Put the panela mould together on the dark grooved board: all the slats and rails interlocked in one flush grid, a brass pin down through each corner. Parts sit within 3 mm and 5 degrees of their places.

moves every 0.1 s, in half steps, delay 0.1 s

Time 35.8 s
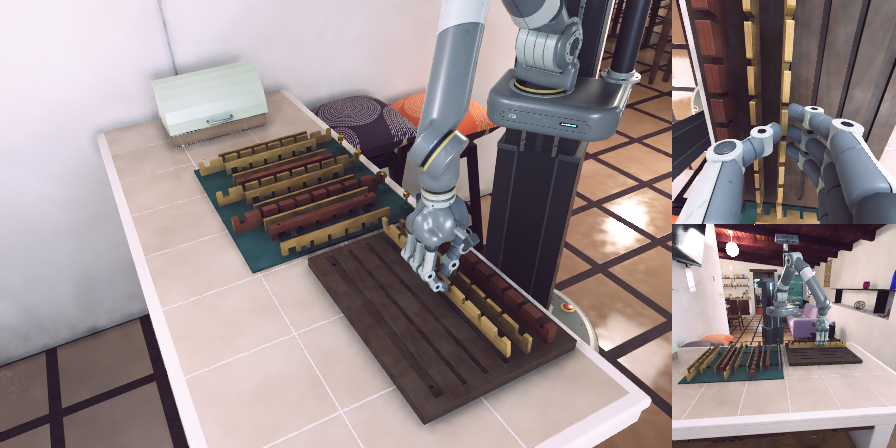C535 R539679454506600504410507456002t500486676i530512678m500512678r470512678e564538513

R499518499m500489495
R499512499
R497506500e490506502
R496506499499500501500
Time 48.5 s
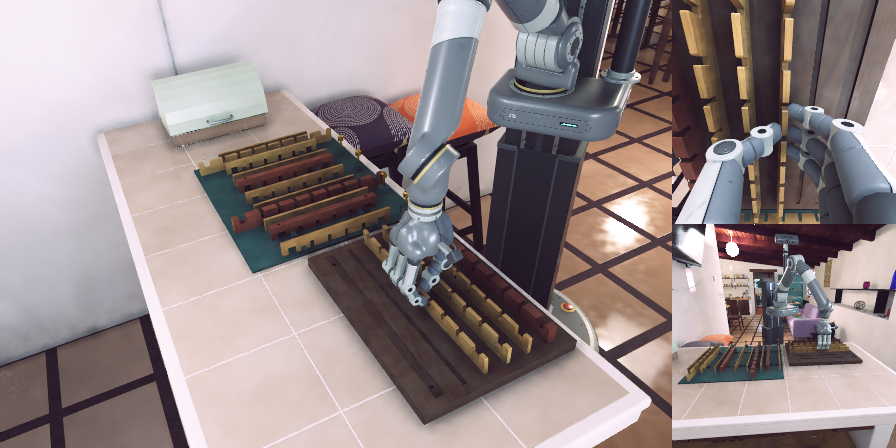C535 R529683449496600500410496457002t500486676i530512678m500512678r470513678e562543509

R506508500497500503500
R503506500
hold
hold
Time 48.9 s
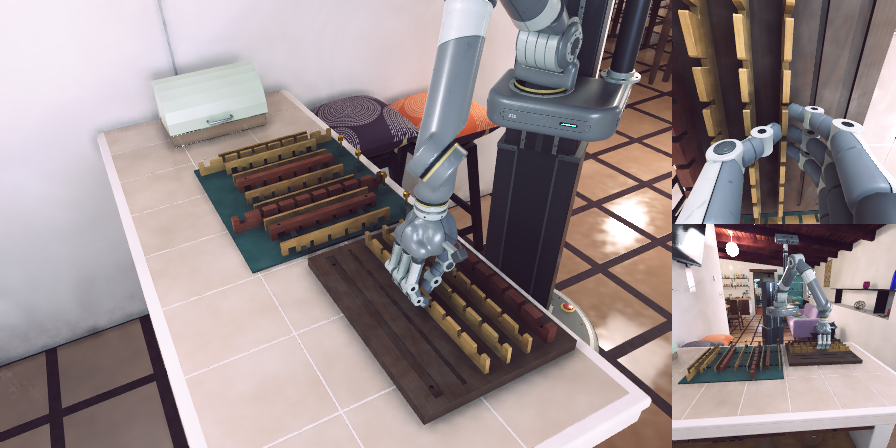C535 R530683449493600498410493457002t500486676i530512678m500512678r470513678e565541509

Rt500507497i500496499m500496498r500496498
Rt500501500i500499500m500499500r500499500
Rt500498500i500502500m500501500r500501500
Rt500497500i500503500m500503500r500503500
Rt500496500i500504500m500504500r500504500
R500502500t500495500i500505500m500506500r500506500
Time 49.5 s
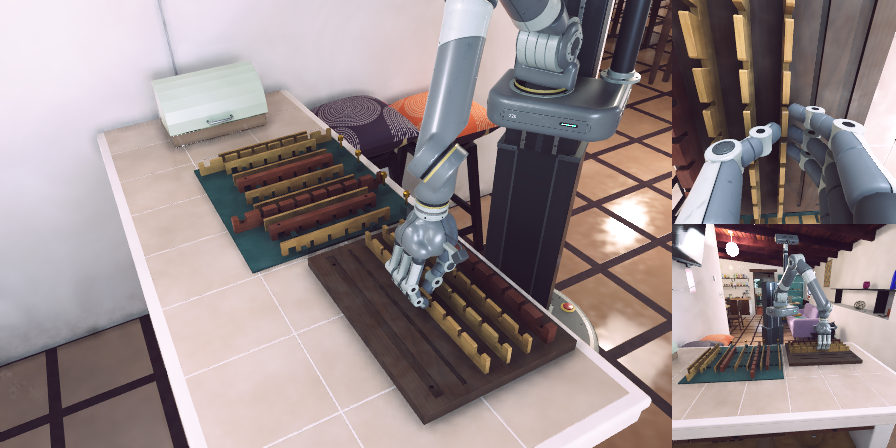C535 R530684449493600498410493457006t500484676i530514678m500514678r470514678e565542509

Rm500504500r500504500
Rr500502500
hold
Ri500501500
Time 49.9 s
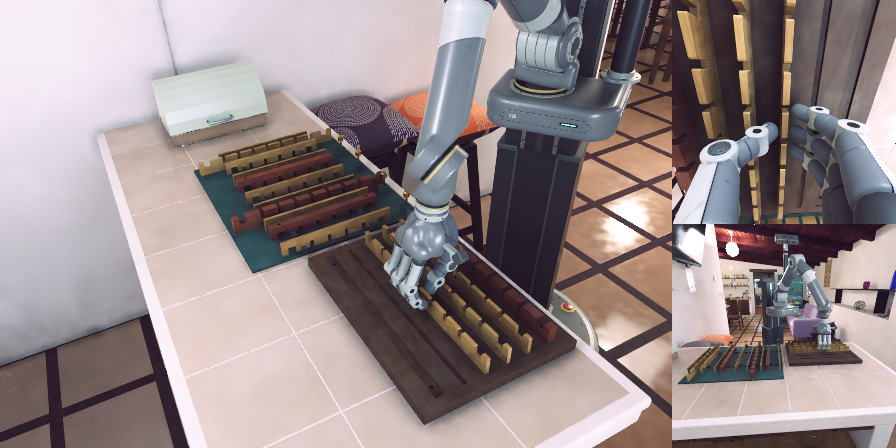C535 R530684448493600498410493457016t500480676i530518678m500519678r470519678e565542509

R499492501
R500482500
R497472506t500502499i500499500m500499500r500499500
R492466514500504500500t500506498i500497499m500498499r500497499
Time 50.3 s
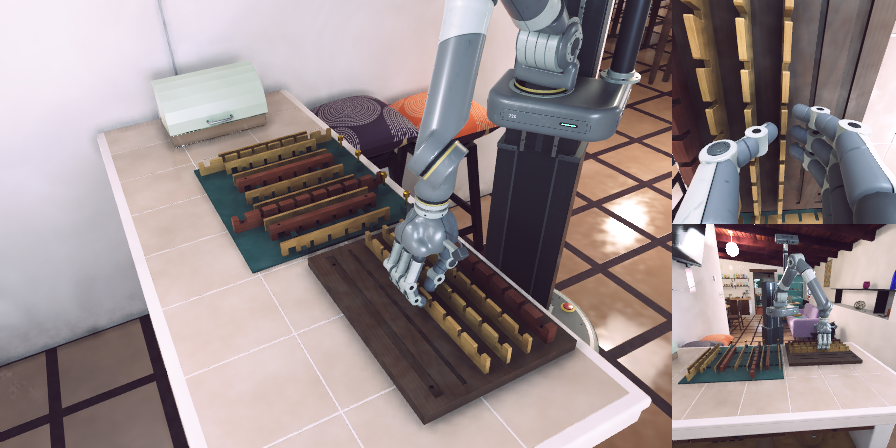C535 R530682449493600498410493457016t500479676i530519678m500519678r470519678e565541510

R481468534500510500500t500502500i500499500m500499500r500499500
R468480561501516499500t500505498i500497499m500498499r500497499
R454492581500520497500t500498501i500500501m500499501r500500501e481482545
R447498591499524499500e478484548
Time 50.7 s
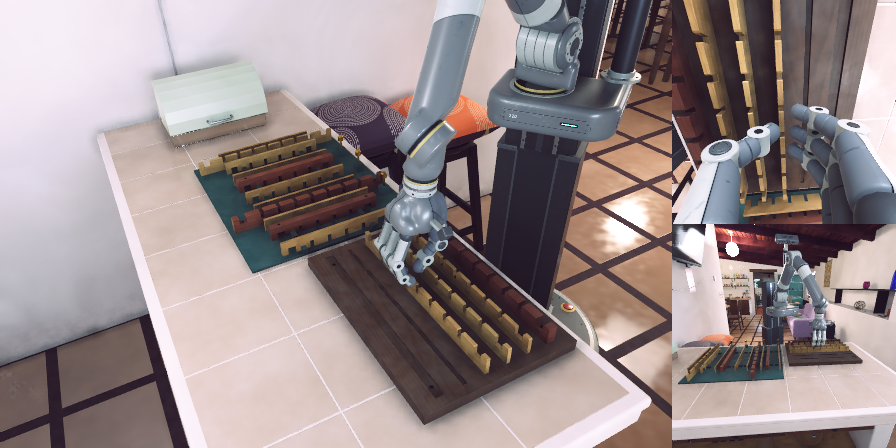C535 R523676461494600499406494467010t500483675i530517678m500517677r470517678e564535519

R447500594500524500500e481486545
R447500594500524500500
R447500594501526499500i500500499
R447500594501526499500
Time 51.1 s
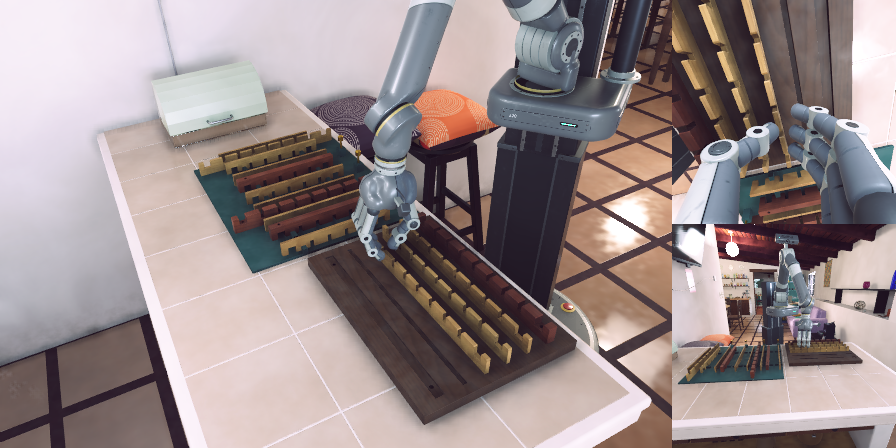C535 R513676479494600499402494483012t500481676i530517679m500517678r470518679e561532526

R447500594500524500500
R447500594500524500500
R447500597500526500500
R446500595500526500500
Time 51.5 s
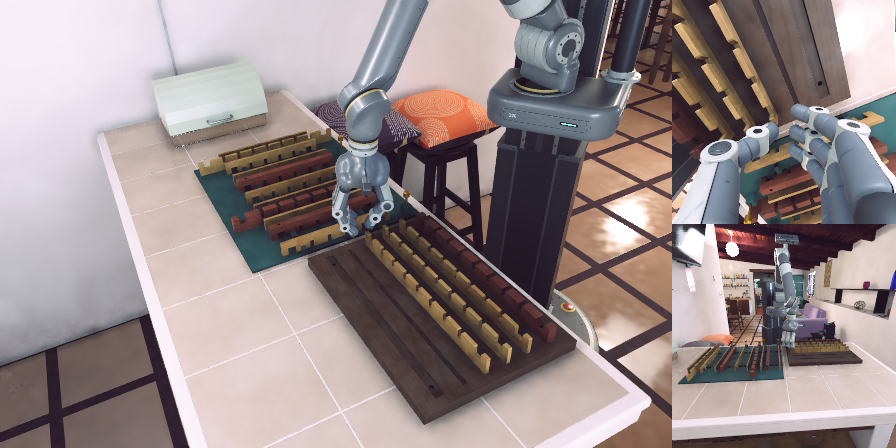C535 R501676500494600500400494503012t500481676i530517678m500517678r470518679e557531535

R447500594501524499500
R447500594501524499500
R447500594500524500500e479508544
R446500595500524500500e478510546
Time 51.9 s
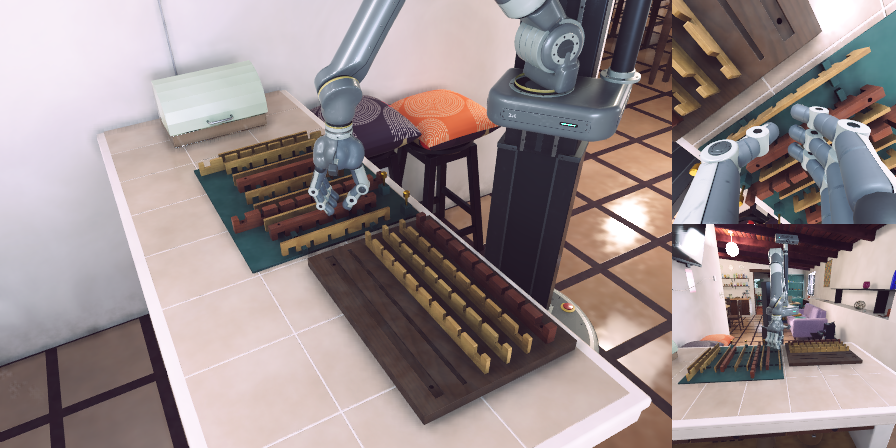C535 R488676524495600502403495524012t500481676i530517678m500517678r470518679e552533547

R447500594500524500500e478512540
R447500594501526501500e478514537
R447500594501526501500
R447500594500524500500
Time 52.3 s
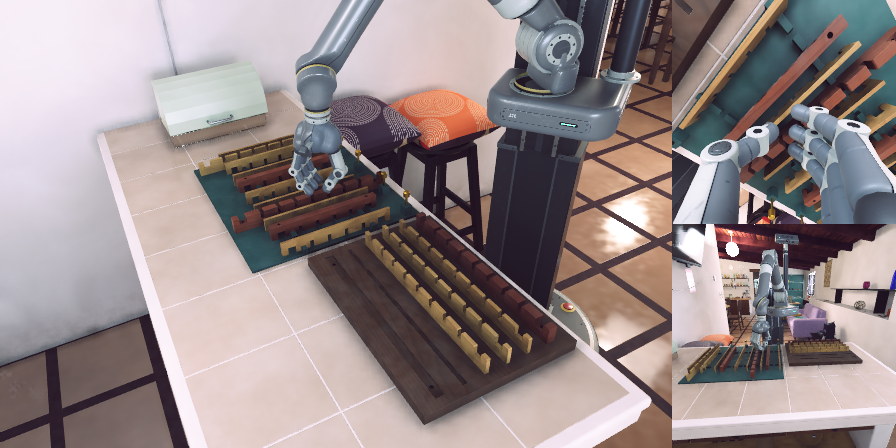C535 R478676542496600503408495540012t500481676i530517678m500517678r470518679e548535554

R447498594500524500500
R447500594500524500500
R447500594500526500500
R449500595500526500500
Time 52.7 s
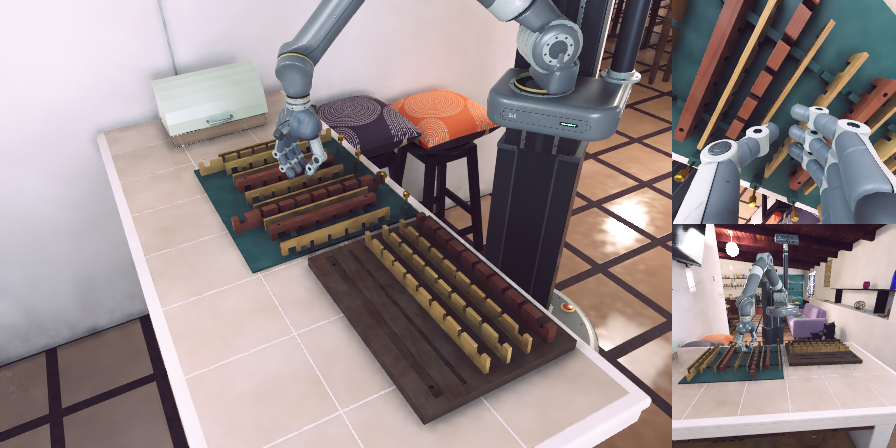C535 R464676566497600503419496559012t500481676i530517678m500517678r470517679e541542564

R447500594500524500500
R447500594500524500500
R447500594500524503500
R446500595500524503500
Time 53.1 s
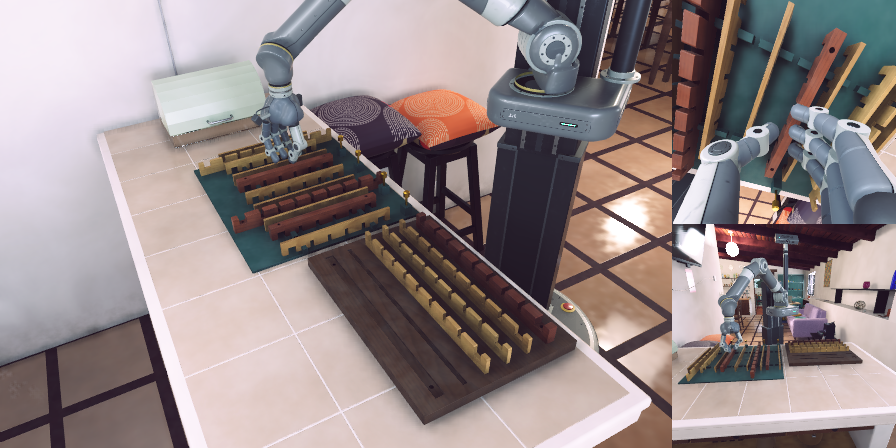C535 R453676586498600503432496573012t500481676i530517678m500517678r470517679e535551572

R447498594500524500500e472556546
R447500594500526500500
R449502593501524501500
R452504587500522503500
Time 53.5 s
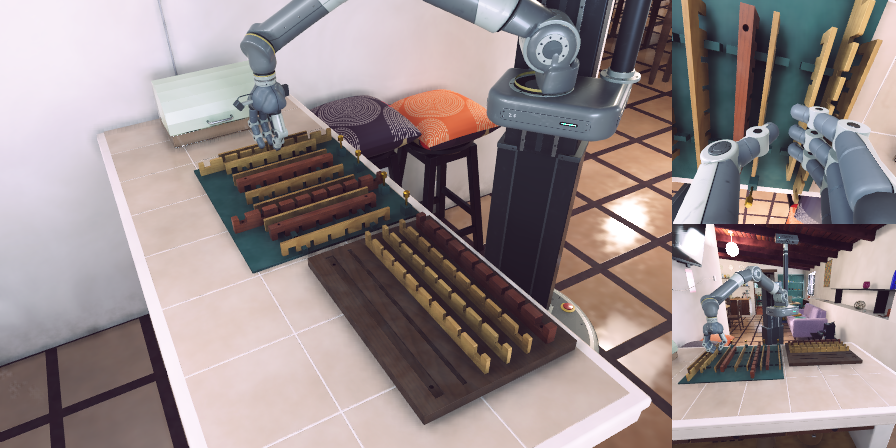C535 R442676605499600503445497583012t500481676i530517678m500517678r470517679e530561579

R458510571500518503500
R472520548501512501500
R485520524501508501500
R494512509
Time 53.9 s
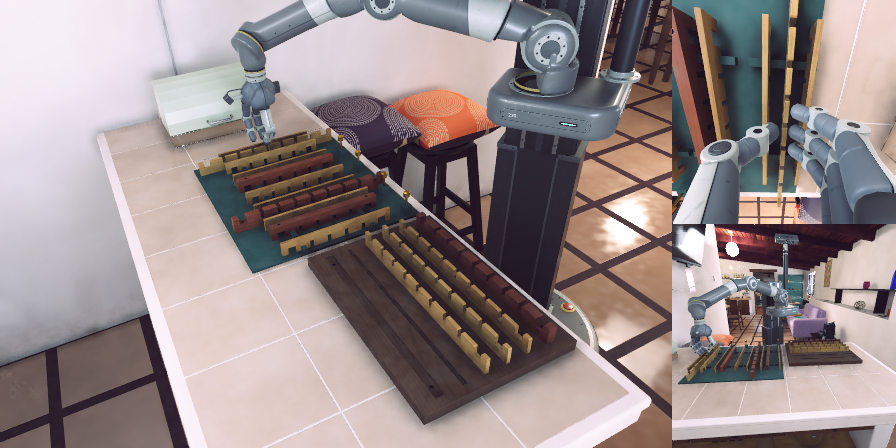C535 R435679618499600503455497589012t500481676i530517678m500517678r470517679e525577587

hold
R500500500
hold
hold
hold
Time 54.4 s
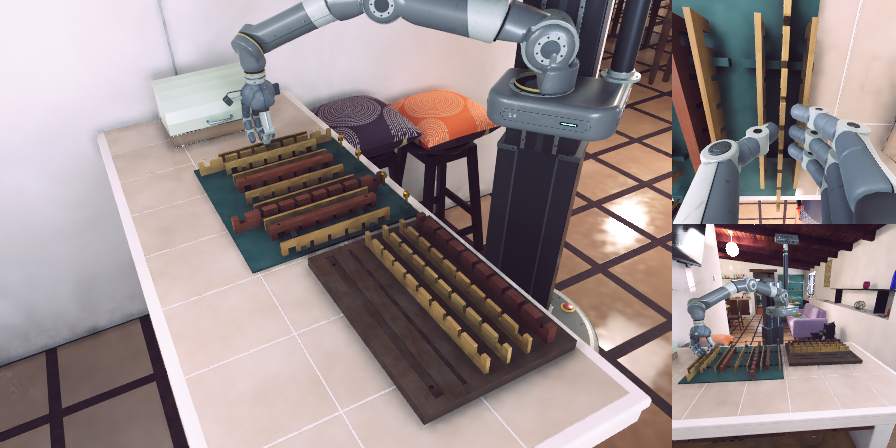C535 R434680619498600503456496590012t500481676i530517678m500517678r470517679e524579587

R499518499
R499534496
R499532496
R499518499
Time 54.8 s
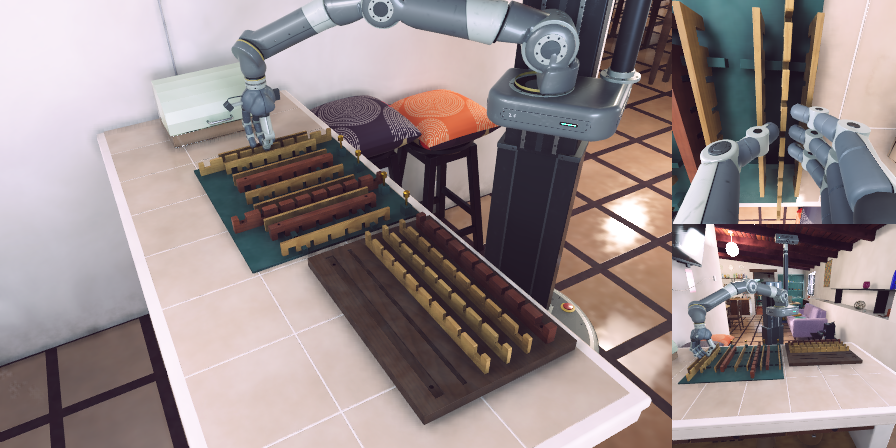C535 R434685618499600503456496590012t500481676i530517678m500517678r470517679e524582587

R500508500499498501500
hold
R500500500500500500500
Rt500504500i500497501m500495500r500495500
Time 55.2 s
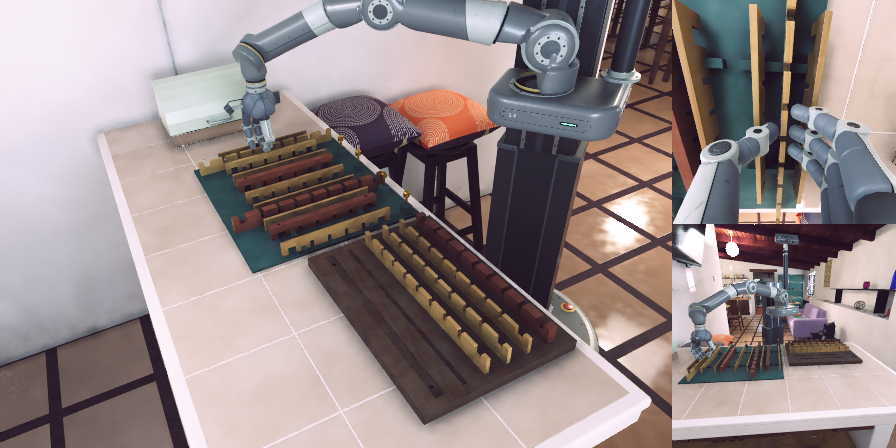C535 R434686618498600503455497589012t500481676i530517678m500517678r470517679e523583587

Rt500505500i500496500m500494499r500494499
Rt500505500i500495500m500494499r500494499
Rt500505500i500494500m500494500r500494500
Rt500500499i500495500m500499500r500499500
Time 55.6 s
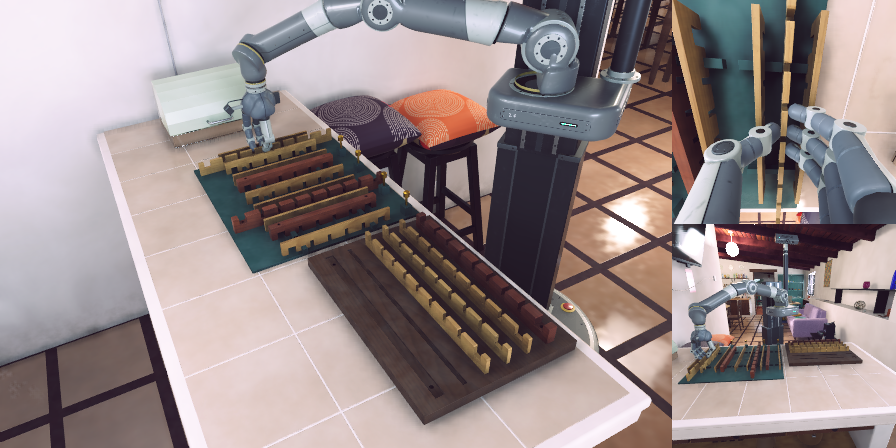C535 R434686618498600503456497590005t500484676i530514678m500513678r470513678e523584587

Rt500502499i500500499
Rt500508497i500498498m500497498r500497498
Rt500514494i500496497m500494497r500494497
Rt500516493i500493497m500492496r500492496
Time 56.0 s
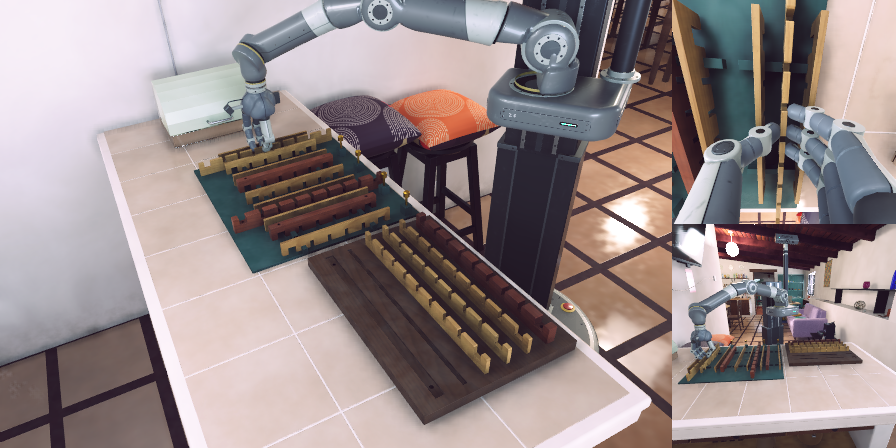C535 R434686618498600503456497590004t500485676i530513678m500512678r470512678e523584587

Rr500492497
Rt500514494m500492497
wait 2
R500486500
R500470500
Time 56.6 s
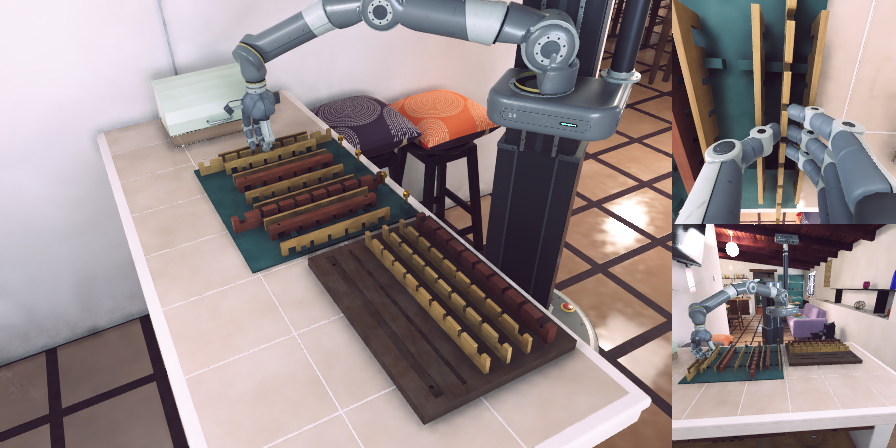C535 R434686618498600503456497590002t500486676i530512677m500512678r470512678e524583587

R501448501
R503430497
R508426483500496500500
R519438463499490499500
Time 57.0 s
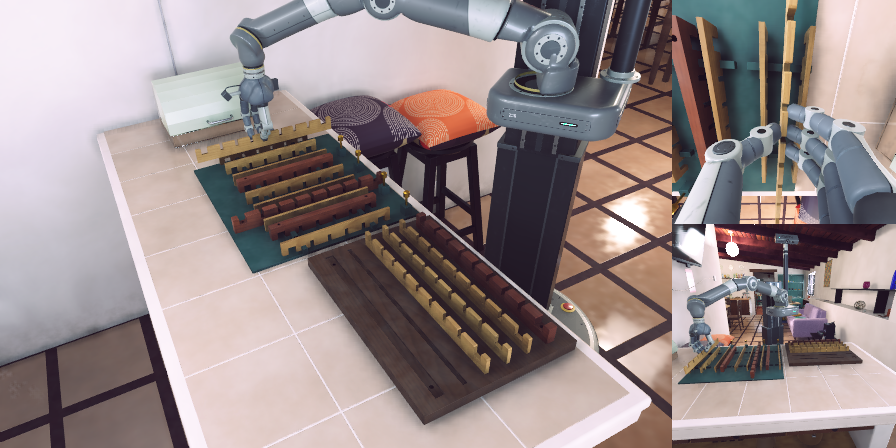C535 R434674618498600503455496589002t500486675i530512677m500512678r470512678e525577587

R532460436499484499500
R540478413499478499500
R547490403500476497500e531428463
R548496402500476497500
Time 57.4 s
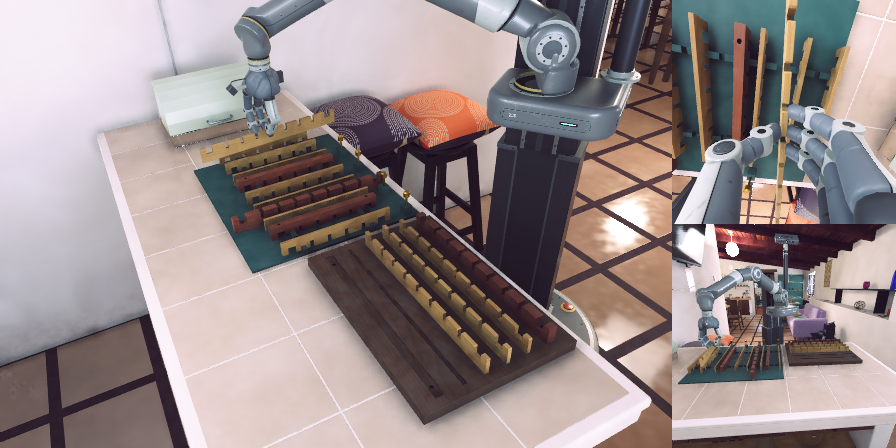C535 R441666603498600502443497582002t500486676i530512677m500512678r470512678e530560580

R548498402497474497500
R547500400497474497500
R548500402500474497500
R548498402500474497500
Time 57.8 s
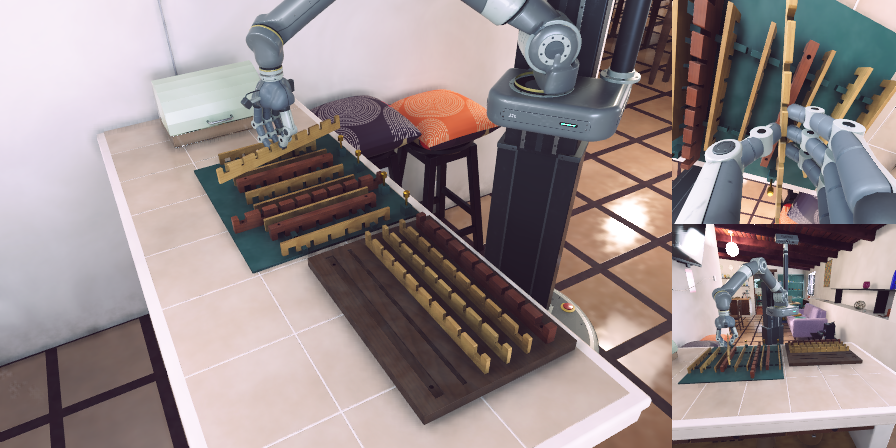C535 R452666581499600501429498570002t500486676i530512677m500512678r470512678e537548572

R548498402497476497500
R548500402497476497500
R547500400499474496500
R547498400500474497500
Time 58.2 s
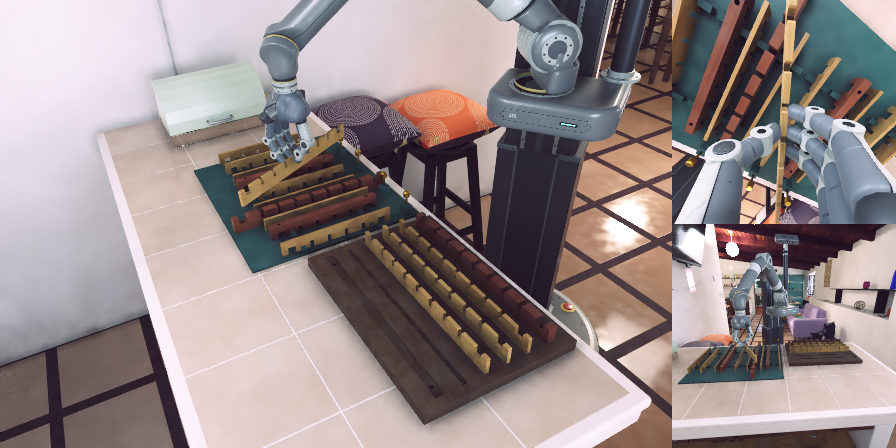C535 R463666559500600500416500555002t500486676i530512677m500512678r470512678e542540564

R547498403500476497500
R548498402500476497500e517484472
R548500402499474499500e515488473
R547500403497474497500
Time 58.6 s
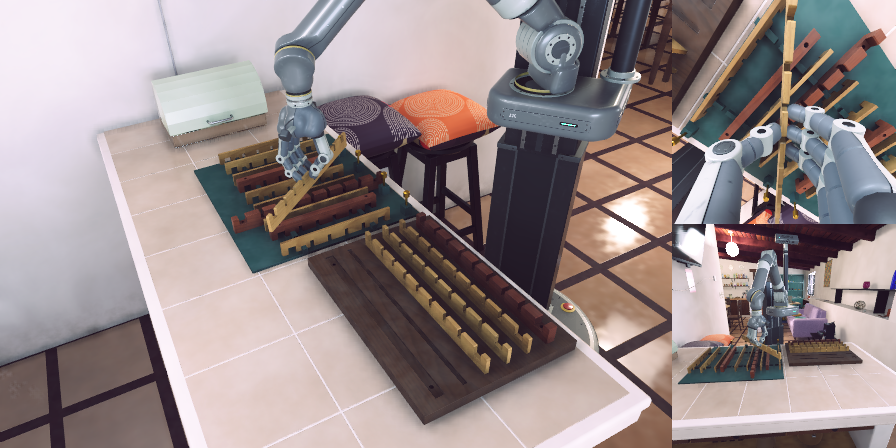C535 R473666537501600500407501538002t500486675i530512677m500512678r470512678e547535556

R548500402499474496500
R547500400500476497500
R547500400500476497500
R548498402499474499500
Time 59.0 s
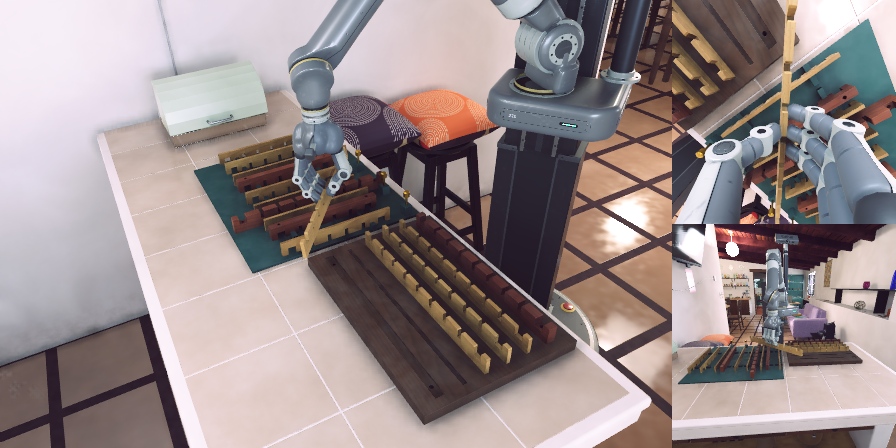C535 R484667516503600500402503519002t500486675i530512677m500512678r470512678e550534548

R547498403499474499500
R547498403500476497500
R547500400500476497500
R547500400500474497500e505510460
